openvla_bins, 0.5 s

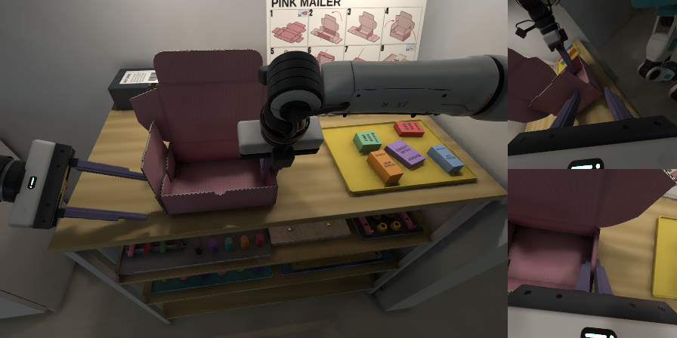R 33 4 517, -5 38 92, 99 -9 9, 9. L -203 51 440, 87 19 46, -11 98 -19, 59. Head -8 48. Camera 423, 0 -67 -74

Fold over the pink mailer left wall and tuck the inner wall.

128 128 128 128 128 128 1 134 114 127 181 123 176 119 128 128
